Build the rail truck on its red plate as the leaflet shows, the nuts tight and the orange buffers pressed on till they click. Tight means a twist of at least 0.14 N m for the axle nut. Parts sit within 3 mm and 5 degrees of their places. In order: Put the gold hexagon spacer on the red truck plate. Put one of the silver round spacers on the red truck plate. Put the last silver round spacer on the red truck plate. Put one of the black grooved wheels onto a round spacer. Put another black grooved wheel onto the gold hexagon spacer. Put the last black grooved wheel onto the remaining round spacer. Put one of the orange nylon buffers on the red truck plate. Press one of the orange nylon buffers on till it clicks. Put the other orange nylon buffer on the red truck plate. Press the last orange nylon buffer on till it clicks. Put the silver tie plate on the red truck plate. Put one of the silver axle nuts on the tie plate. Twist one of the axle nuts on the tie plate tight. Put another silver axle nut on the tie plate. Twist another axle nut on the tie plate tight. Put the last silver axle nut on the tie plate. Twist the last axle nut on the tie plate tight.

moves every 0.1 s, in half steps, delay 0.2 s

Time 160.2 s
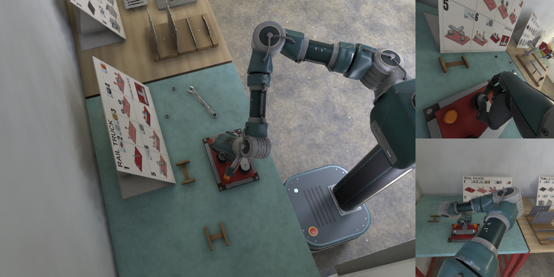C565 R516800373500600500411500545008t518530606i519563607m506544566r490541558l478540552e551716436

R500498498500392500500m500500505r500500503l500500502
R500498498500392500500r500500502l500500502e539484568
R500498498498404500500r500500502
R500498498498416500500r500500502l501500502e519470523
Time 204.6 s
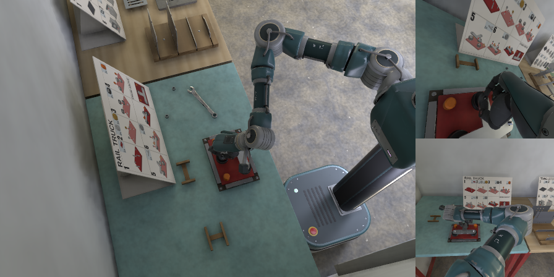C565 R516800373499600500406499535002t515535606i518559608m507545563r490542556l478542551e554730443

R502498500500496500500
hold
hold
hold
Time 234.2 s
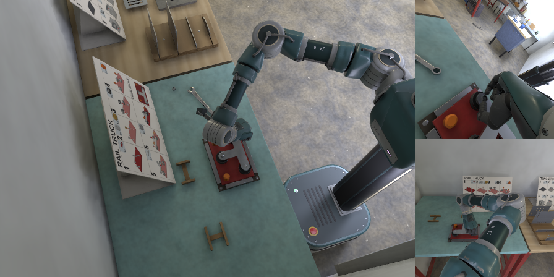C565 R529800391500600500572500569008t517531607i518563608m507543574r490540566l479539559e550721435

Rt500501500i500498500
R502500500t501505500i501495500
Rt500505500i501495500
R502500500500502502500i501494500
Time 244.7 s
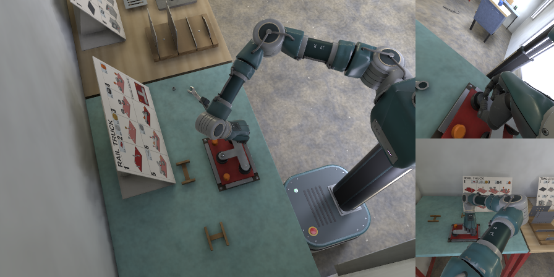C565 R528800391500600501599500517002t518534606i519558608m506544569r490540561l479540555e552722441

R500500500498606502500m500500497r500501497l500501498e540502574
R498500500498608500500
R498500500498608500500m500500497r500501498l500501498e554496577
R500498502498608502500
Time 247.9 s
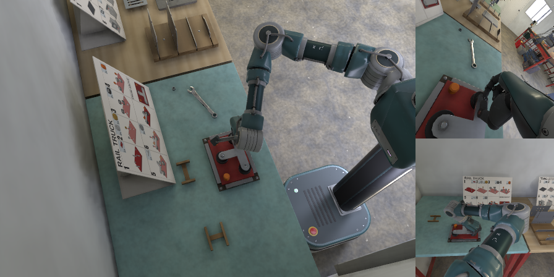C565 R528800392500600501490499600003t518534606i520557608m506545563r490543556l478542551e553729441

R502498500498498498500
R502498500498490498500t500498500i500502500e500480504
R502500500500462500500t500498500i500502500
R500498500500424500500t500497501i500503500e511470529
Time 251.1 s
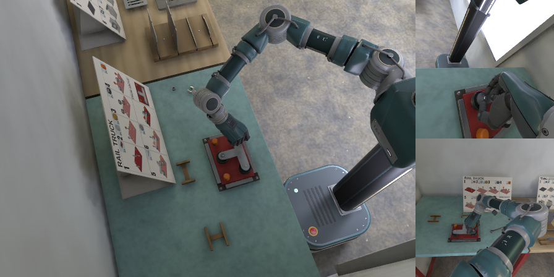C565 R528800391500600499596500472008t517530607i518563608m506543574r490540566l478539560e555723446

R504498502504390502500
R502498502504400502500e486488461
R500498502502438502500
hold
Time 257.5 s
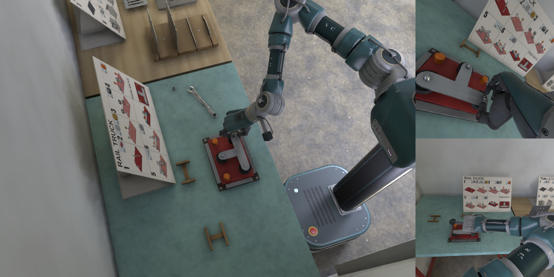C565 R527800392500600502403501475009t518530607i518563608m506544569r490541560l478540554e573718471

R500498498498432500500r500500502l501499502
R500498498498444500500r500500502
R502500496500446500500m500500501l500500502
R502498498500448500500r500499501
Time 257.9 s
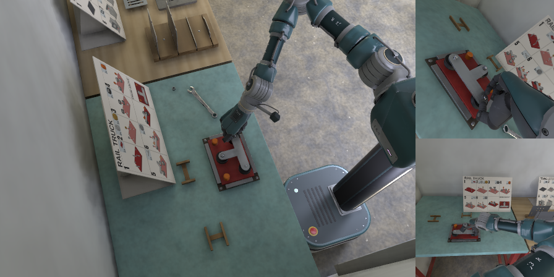C565 R527800392500600501430501429009t518530607i518563608m506544571r490541562l479539556e578715475

R500498498500450500500e494496494
R500500498500450500500e498520502
R504500496500450500500t499501500m500500501r500500501l501500501e496534500
R504500496500446500500m500500502r500500502e492538496
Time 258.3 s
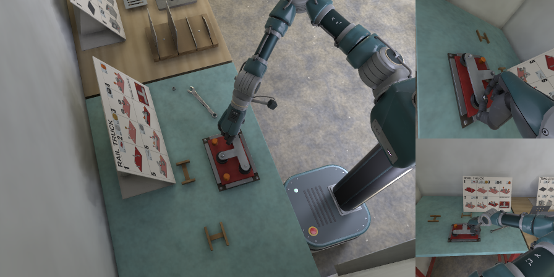C565 R527800392500600501456501410009t518530607i518563608m506544571r490541563l478539558e577713474

R504500496502432500500e481544489
R504498496500416498500
R506498496500404498500
R506500496500396500500
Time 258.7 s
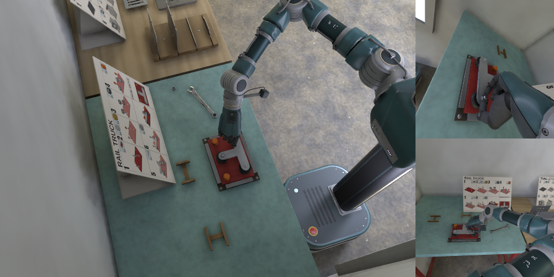C565 R527800392500600501508501400008t517531607i518563608m506544573r490541565l479539559e573722470

R506500496502390500500l500500501e440510429
R506498496502388500500m500500501
R504498498502390500500e444502417
R504500500502390500500
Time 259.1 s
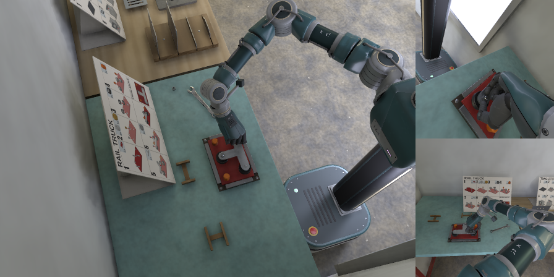C565 R527800391500600500577500436008t517531607i518563608m506544573r490541565l479539559e561725457

R504500500504390502500r500500501e460488424
R504500500504390502500e464482426
R504498502504390502500t500500499
R504498504504390502500e482484453
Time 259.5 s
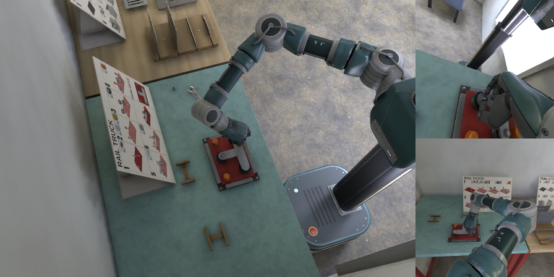C565 R528800391500600499599500511008t517531607i518563608m506544574r490541566l479539559e552723441

R502498504504422502500
R500498500504466502500
R500500500502492502500
hold
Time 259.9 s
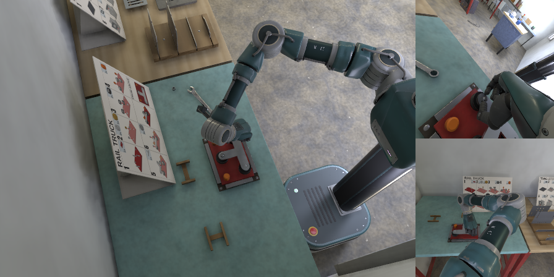C565 R528800391500600500579500561008t517531606i518563608m506544574r490541566l479539559e550721435

Rt500501500i500498500
Rt501505500i501495500
R502500498500502500500i501495500
Rt500499500i501495500
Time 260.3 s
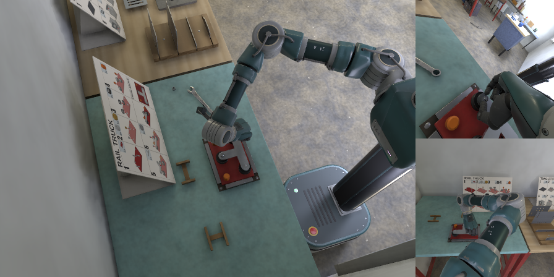C565 R528800391500600500579500562006t517532606i518561608m506544574r490541566l479539559e550721435

R502500500500502500500
Rt500501498i500497498r500500499
R502500500500504500500t501506497i501495496m500500497r500500497l500500498
R502498498500518500500t501509496i501493495l501500497
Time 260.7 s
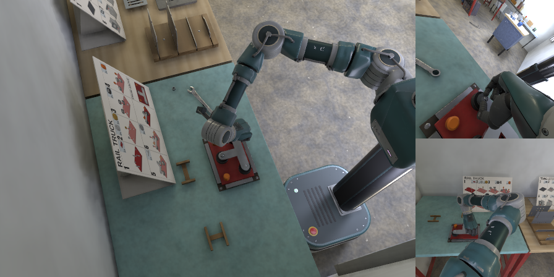C565 R528800391500600500579500561004t517532606i519558608m506544574r490541566l479539559e550721435

R502498498500538500500t501507497m500500497r500500497
R502498498500564502500t501508497i502491496m500500497r500500497l501501497
R500498498498584502500i502491496m500500497
R500498498498594500500m500500497r500500497l500500498e516506541
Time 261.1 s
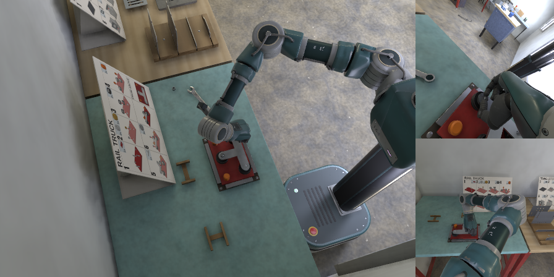C565 R528800391500600501593500537002t518534606i519558608m507544570r490540562l479539556e551723437

R500500500498598500500m500500497r500501497l500500498
R498500500500598502500e529500559
R498500500500598502500m500500497r500501497l500501498
R498500500498598502500
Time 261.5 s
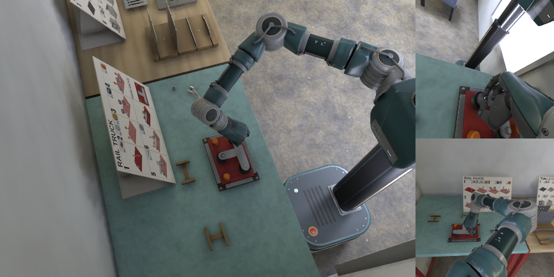C565 R528800391500600501595500468002t518534606i519558608m507544566r490541559l479540553e556724448

R498500502498598502500e550498574
R500500502498580500500m500501498r500501499l500501499
R500500500498554500500
R500500500498538502500
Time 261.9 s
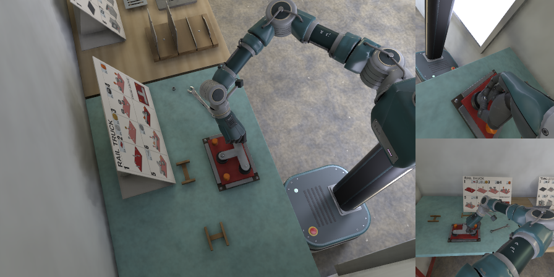C565 R527800391500600501558501419002t518534606i519558608m507544564r490542557l478541552e563723459

R500500500500532502500
R500500500500532500500
R500500502500532502500
R500500502500548502500e527488529
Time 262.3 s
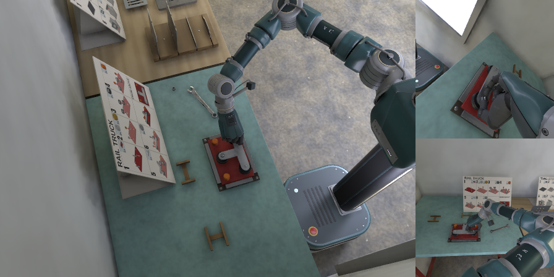C565 R527800391500600500530500404002t518534606i519558608m507545563r490542557l478542551e569723467

R500500502500572502500
R500500504500580502500
R500500504500570502500
R502500502500562500500
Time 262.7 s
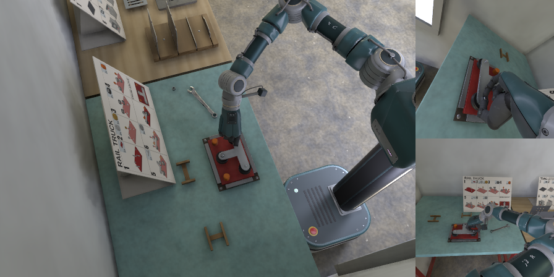C565 R527800391500600501484501401002t518534606i519558608m507545563r490542557l478542551e576721473

R502500502500552500500
R502500502498530502500
R502500500500510502500
hold
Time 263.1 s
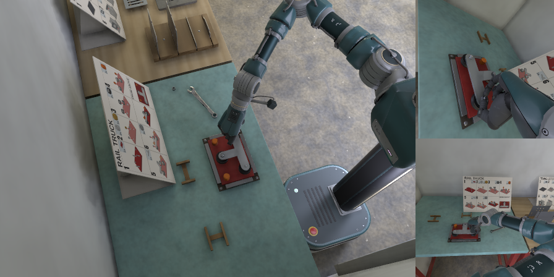C565 R527800392500600500451500413002t518534606i519558608m507545563r490542557l478542551e579719476

hold
Rt500504498i501494497
Rt500501499i500498499
Rt500499500i500501500
Rt500498500i500502500
Rt500497501i500502500
Rt500497501i500503500
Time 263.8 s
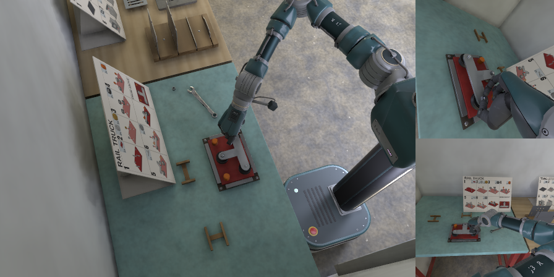C565 R527800392500600500449500414004t519533606i520559608m507545563r490542557l478542551e579719476

Rt500499500
hold
Ri499502500
R506500496
hold
Ri500500501
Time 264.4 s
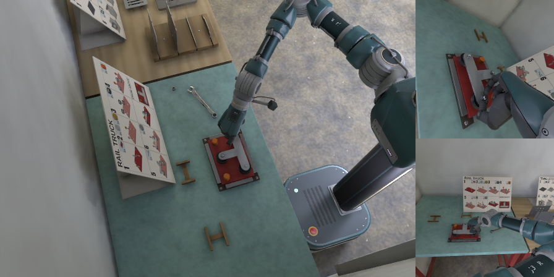C565 R527800392500600500450500414008t519531606i519562608m507545563r490542557l478542551e579719476

hold
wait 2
Rt499504500i499496500m500499511r500498510l501497508
R504500500500502500500t499505500i500495500
Ri500495500
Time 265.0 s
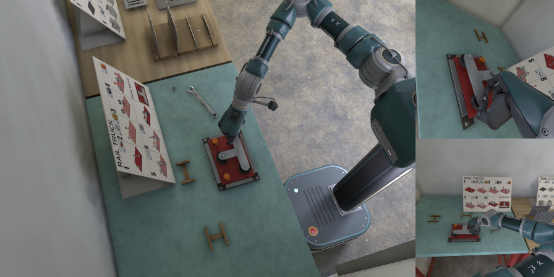C565 R527800392500600500450500414006t518532606i519562608m507544565r490541559l478541553e579719476

R502500498500502500500t500498500i500499499
R504502498500502500500t500505497i501492496m500500499r500500499l500501499
R504502500500506500500t502513492i503487491m500500497r500500497l500500498
R504500500500524500500t502515491i503485491l501500497
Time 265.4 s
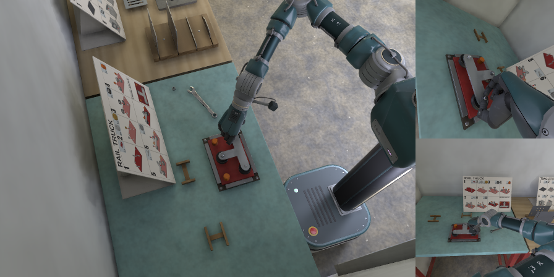C565 R527800392500600500448500414003t518534606i518558608m507544573r490540566l479539559e579719476

R506500500500544500500t502516491i502484490m500500497r500500497l501501497
R506500500500556500500t502516490i500483489m500500497r500500497l501501497
R504500500500558500500m500500497r500500497
R502500500500550500500m500500497r500500497l500500498
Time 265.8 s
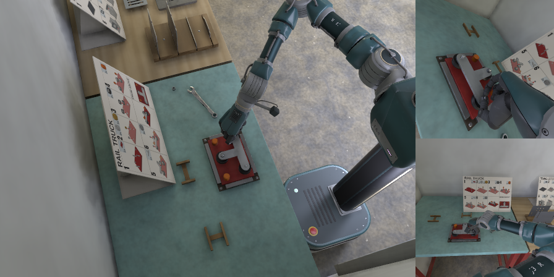C565 R527800392500600500431500428001t517535606i519559608m507544570r490540563l479540556e580720477

R502500500500540502500m500500497r500500497l500500498
R502500502502536502500t502515491i503484490m500500497l500500498
R502500500502536500500t503516491m500500497r500501497l500501498
R502500500500536500500t502512493i502487492m500500497
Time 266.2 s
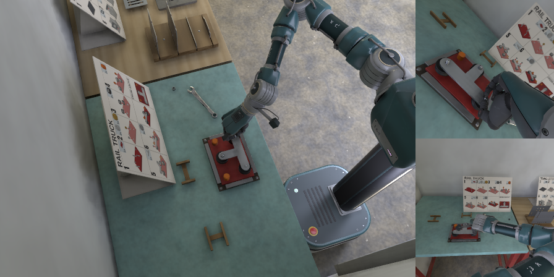C565 R527800392500600500409500458002t517535606i519558608m507544566r490540559l479540553e578723475

R504500500500536500500m500501498
R504500498500534500500t502514492i500486491r499501499l500501499
R504500496500534500500t502516491i496485490
R504500498500534500500r499501499e477500477
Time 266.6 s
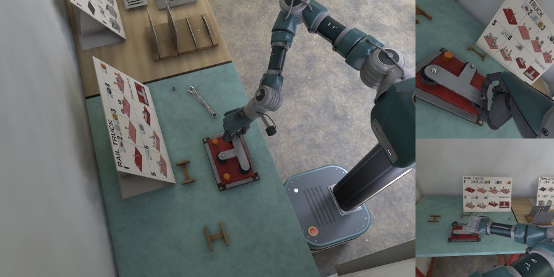C565 R527800392500600500401500483001t517535606i525557608m507545563r490541557l479541551e575725472

R504500502500534500500t504512493i501487492r500502499
R504500502502536500500t505514492i502486490
R504500502502536498500t505516490i503484489
R504500498500536498500t504517490
